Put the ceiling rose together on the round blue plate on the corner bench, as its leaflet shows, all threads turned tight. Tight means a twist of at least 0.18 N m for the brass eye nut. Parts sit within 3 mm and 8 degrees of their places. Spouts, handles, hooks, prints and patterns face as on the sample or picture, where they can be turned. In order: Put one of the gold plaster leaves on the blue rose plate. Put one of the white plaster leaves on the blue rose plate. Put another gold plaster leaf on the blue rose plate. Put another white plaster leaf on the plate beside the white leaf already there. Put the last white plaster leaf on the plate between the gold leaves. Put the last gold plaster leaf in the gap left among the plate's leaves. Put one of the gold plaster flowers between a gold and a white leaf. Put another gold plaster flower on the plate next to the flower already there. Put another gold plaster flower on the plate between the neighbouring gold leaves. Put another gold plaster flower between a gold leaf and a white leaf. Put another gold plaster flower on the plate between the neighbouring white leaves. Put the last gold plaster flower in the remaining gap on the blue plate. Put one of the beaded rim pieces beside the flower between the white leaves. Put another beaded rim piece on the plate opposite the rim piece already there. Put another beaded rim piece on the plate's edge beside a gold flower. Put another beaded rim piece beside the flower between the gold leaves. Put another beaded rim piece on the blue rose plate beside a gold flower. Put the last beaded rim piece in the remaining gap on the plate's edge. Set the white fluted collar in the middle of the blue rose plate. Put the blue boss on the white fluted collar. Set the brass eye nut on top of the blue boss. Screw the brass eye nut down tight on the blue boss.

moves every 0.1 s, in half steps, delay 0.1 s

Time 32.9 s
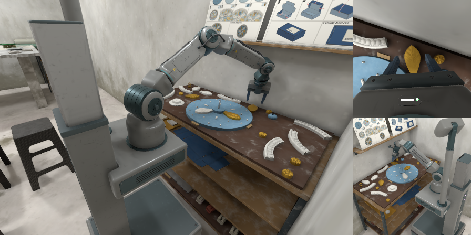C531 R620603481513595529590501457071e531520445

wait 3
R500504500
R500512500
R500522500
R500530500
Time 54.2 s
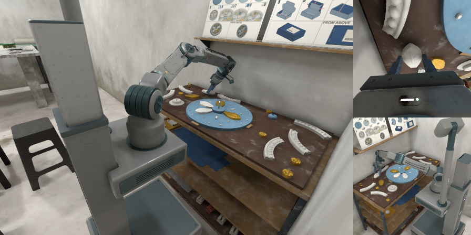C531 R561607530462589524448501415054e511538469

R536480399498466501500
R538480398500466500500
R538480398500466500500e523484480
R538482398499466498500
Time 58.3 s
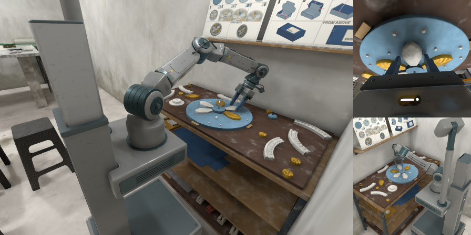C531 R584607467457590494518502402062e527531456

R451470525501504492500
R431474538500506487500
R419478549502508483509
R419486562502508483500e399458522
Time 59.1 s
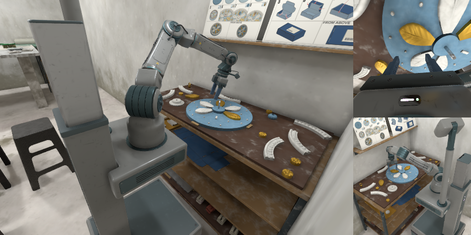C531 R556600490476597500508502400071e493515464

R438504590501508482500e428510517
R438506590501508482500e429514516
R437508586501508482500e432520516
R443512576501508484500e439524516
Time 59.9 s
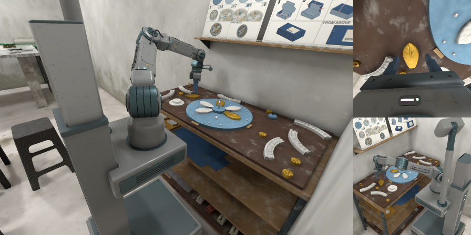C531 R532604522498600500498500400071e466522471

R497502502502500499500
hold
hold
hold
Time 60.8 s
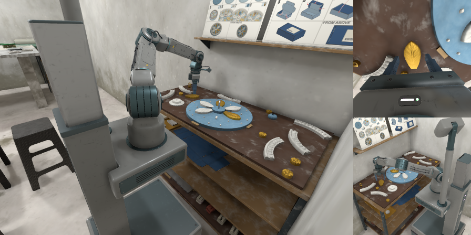C531 R532607523499600501498501400071e465524471

R502532499
R502524499
R500516500
hold
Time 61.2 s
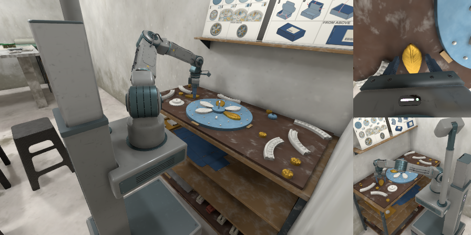C531 R532613522499600501498501400071e465526473

hold
R500500500500500500477
hold
hold
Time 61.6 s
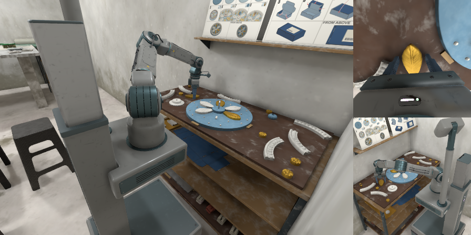C531 R532614523499600501498501400065e465527473

hold
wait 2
R500494500500500500490
R500490497
R502482493500504500500e495494496
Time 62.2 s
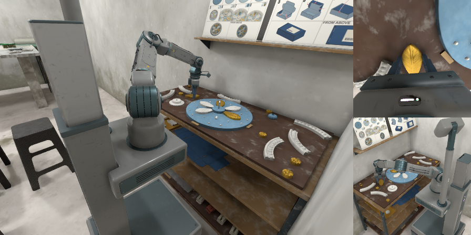C531 R532614523499600501498501400054e465527473

R503478485500510500500e492492496
R507478472500518500500
R511478459500526500500
R513480448498532501500
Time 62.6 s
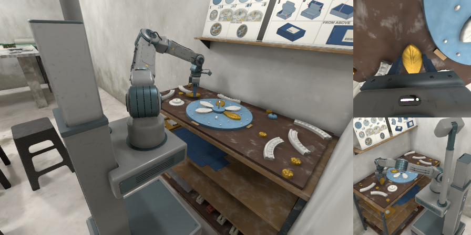C531 R533609518499600501488501401054e464524472

R514484442498536501500
R515484441500538500500
R517484439500538500500e490486490
R517484439500538500500
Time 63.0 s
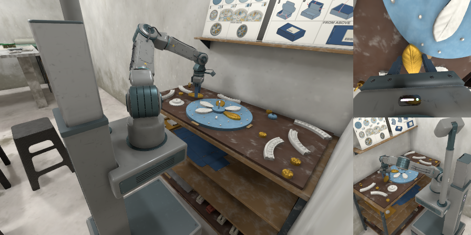C531 R536606506499600501462501408054e462519469

R515486441500538500500
R515484441500538500500
R517484439497538500500
R517484439497536500500e498492494
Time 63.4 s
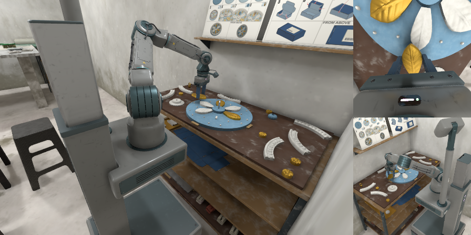C531 R540603493499600502437501423054e461516466

R514486439500536500500e499492496
R514486439500538500500e501490494
R515484441500538500500e504492495
R515484441500538500500
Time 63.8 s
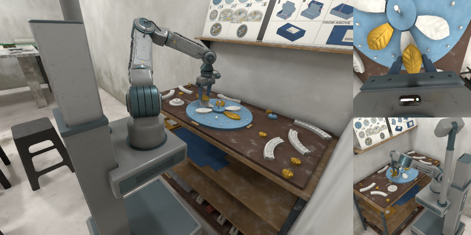C531 R543600480499600501418500443054e461513465

R515484441500538500500
R517486439500538500500
R517488439498538501500
R517492439498538501500e512502503
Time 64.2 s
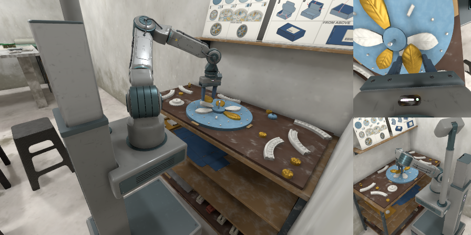C531 R547596467499600502405500469054e463511464

R515498441500538500500e515506506
R514506442500538500500
R515514441500536500500
R514522442499536498500
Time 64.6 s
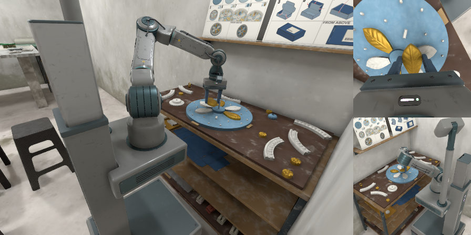C531 R550597454499600502400499498054e467512464

R515524443499538498500
R512526450500536500500
R510526457498530501500e531520511
R507520470500522500500e521518511
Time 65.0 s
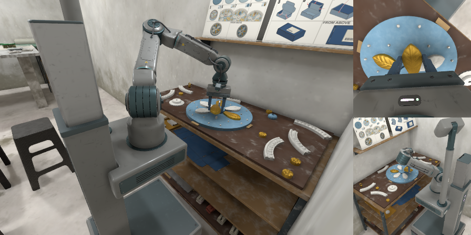C531 R553602442500600502403499525054e473514466

R505512481500514500500
hold
hold
R500500500
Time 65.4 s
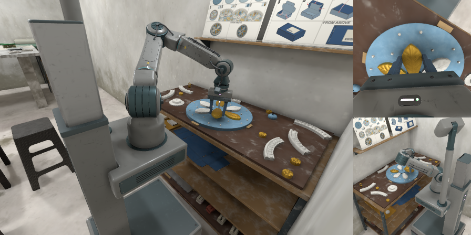C531 R554605439499600501406499533054e477517468

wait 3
R500502500
R500506500
R500514500
R499520498
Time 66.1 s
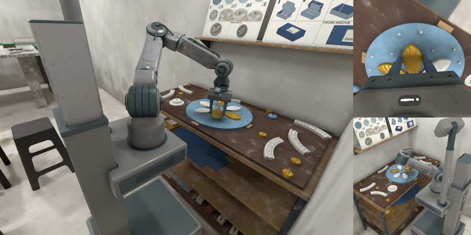C531 R554605439499600501406499533054e477517468

R500522500
R500520500
R500514500
R500508500
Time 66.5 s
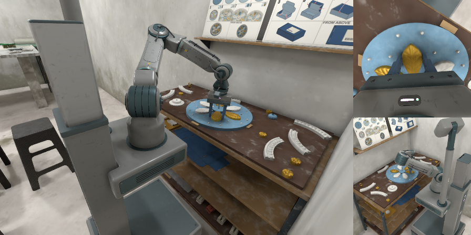C531 R554610439499600501406499533054e478519469

R500504500
hold
hold
R500504500500502500510
R500504500500502500508
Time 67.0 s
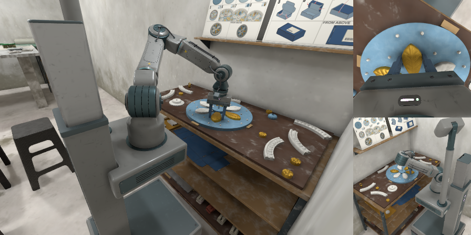C531 R554611439500600501406499533054e479519469

R500504500500500500500
hold
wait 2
R500494500
R502488499
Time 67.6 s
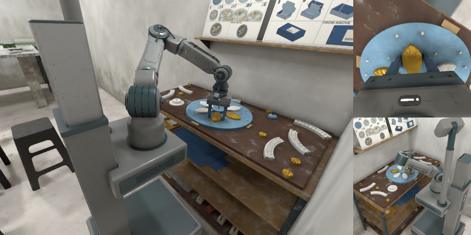C531 R554611439500600501406499533062e479519469

R501480494500498500500
R502472489500496500500
R504466469500490500500e505480486
R507462447500484500500e519472478
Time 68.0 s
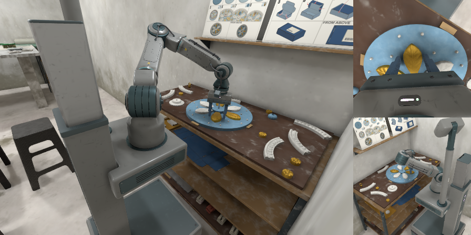C531 R554607437500600501405500532062e478517468

R512460423500476500500e534460469
R517460409500470500486e547454462
R525468403500468500500e560458457
R530478401500470500500
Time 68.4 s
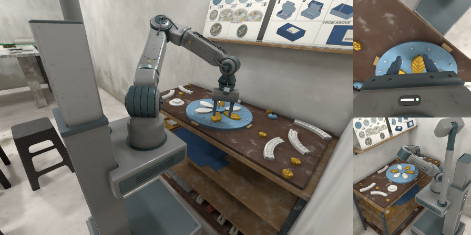C531 R557599422500600502401500515048e485509461

R542490403498470501500
R551498406498468501500
R557504406500468500500e593492447
R557506406500468500500
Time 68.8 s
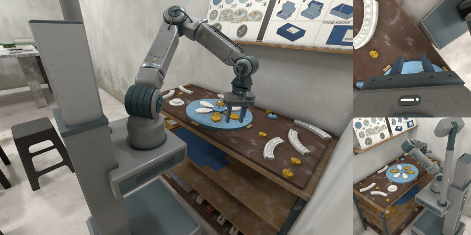C531 R566596401500600502400500492048e502502450

R557508409499468498500
R559508410499468498500
R558508408499468498500e580514437
R558508408500468500500e577520436
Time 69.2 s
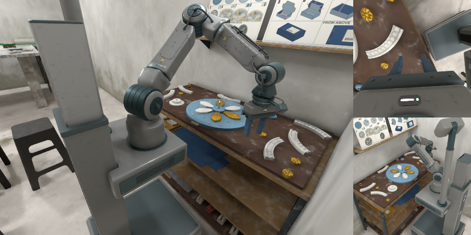C531 R578597381500600502405501468048e521502436

R557510409500468500500e574522431
R555512410499470498500e567522429
R548520418499472498500e559526435
R540524430500474500500e551528441
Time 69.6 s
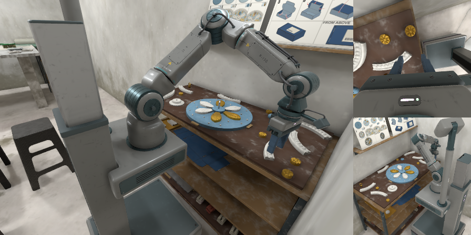C531 R591599361500600501415501447048e537507421

R527524449500482500500
R515518471499488498500
R506508488
hold
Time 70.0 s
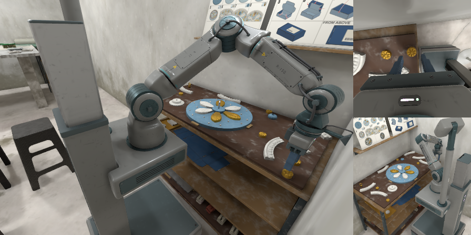C531 R597604349500600501424501435048e546511411

R500500500
hold
hold
R500504500
R501510502
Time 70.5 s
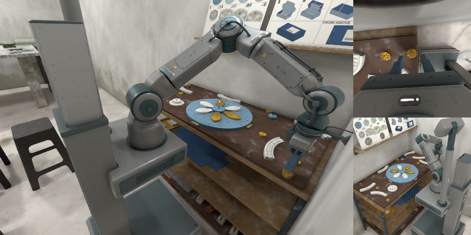C531 R598605349501600501425501434048e546512411

R501522502
R501530502
R500534500
R498532501
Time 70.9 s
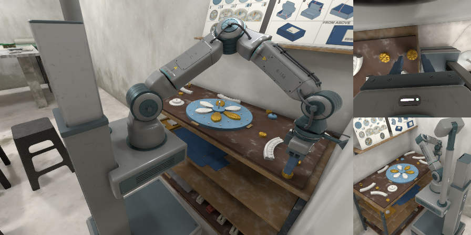C531 R598609349501600501425501434048e547513411

R498524501
R500514500
R500506500
R500502500
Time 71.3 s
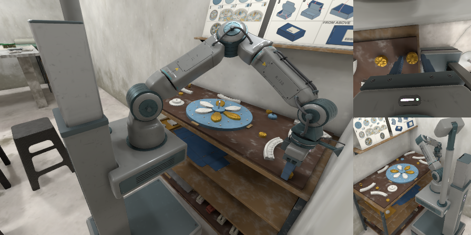C531 R598614350501600501425501434048e549516410

R500500500502500499477
hold
R500500500500500500500
hold
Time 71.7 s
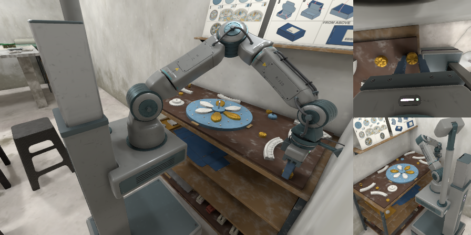C531 R598614349501600502425502434031e549515410

R500500500
R499500498500500500490
hold
R500500500
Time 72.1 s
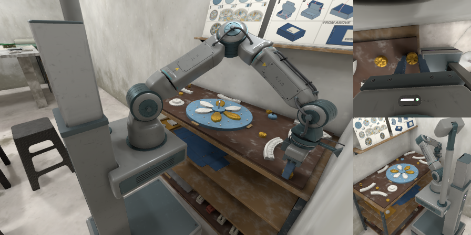C531 R598614349501600501425502434031e549515410

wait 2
R500496500
R500492503
R499486508500498500500e496498511
R499482518500494500500
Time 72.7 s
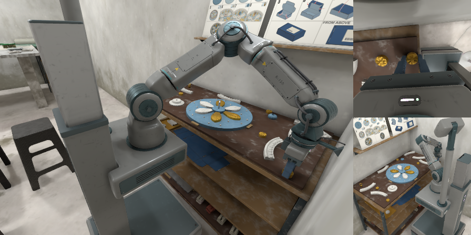C531 R598613350501600501425502434031e549515410

R496482538500488500500
R494480558500482500500
R493482580500474500500
R493486596500470500500
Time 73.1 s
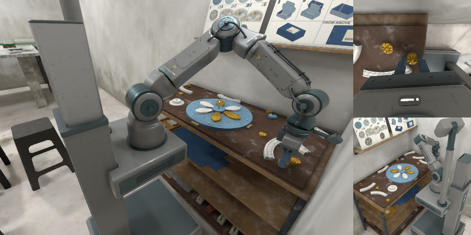C531 R597609360501600501432502426031e544512416

R492488604500468500500e453478554
R490490606501468502500e452482552
R490490606501468502500e452482546
R492488604500468500500
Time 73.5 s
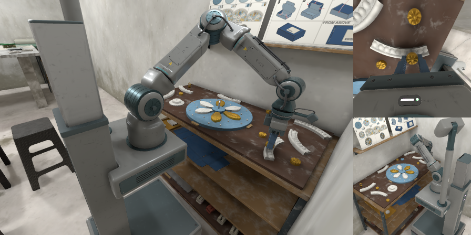C531 R595607382501600502452502412031e534506427

R493488606500466500500
R490490606500466500500
R490490606500468500500
R490488606501468502500e460496533
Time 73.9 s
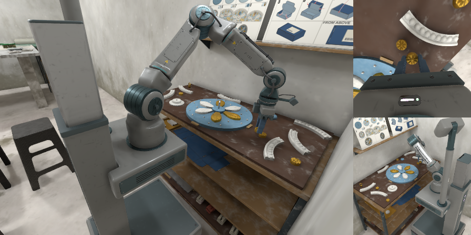C531 R592604405501600501475501403031e524503435

R493488606501468502500e463500533
R492490604500468500500e465500529
R490490606502466499500e467500525
R490490606502466499500
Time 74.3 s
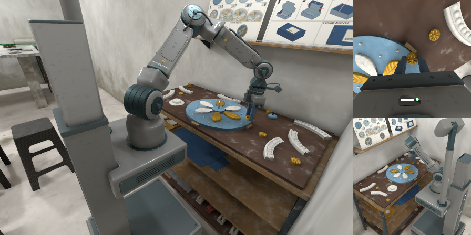C531 R590602428500600501499501400031e515502442

R493492606500468500500
R492494604500468500500
R490498606501468502500
R490500606501468502500
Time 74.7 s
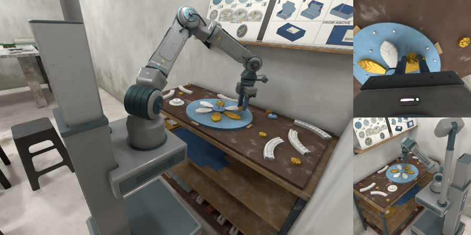C531 R588600451500600501524501403031e510503447

R492506604500468500500e490526530
R491510600502468499500e491530532
R494512588502472499500
R496514571502476499500
